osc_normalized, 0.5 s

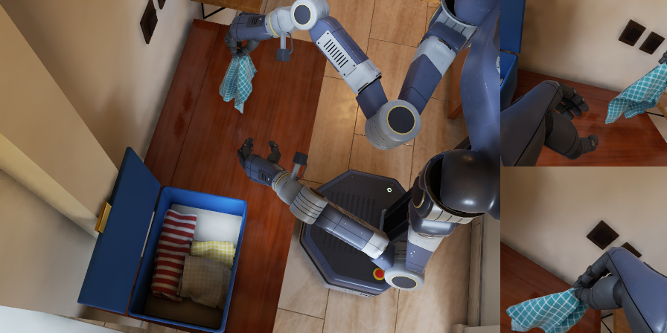R 571 -107 301, 24 0 -97, 97 0 24, 0, tips 14 42 124, 22 52 126, 5 53 126, -12 47 122, -27 49 109. L 464 75 184, 15 -85 -50, -98 -17 0, 40, tips 15 -20 124, 21 -74 125, 4 -74 125, -12 -75 122, -28 -77 109. Base. Camera 401 558 1233, 7 -37 -93, -97 -23 2

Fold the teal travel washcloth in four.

[0.001, 0.003, 0.058, 0.000, 0.000, 0.000, 1.00, 0.000, 0.000, 0.000, 0.000, 0.000, 0.000, 0.000, 0.000, 0.000, 0.000, 0.000, 0.000, 0.000, 0.000, 0.000, 0.078, -0.102, -0.061, -0.098, -0.020, 0.018, 0.29, -0.001, -0.031, -0.003, 0.000, 0.011, 0.000, 0.000, 0.010, 0.000, 0.000, 0.013, 0.000, 0.000, 0.014, 0.000, 0.000, 0.000, 0.000]
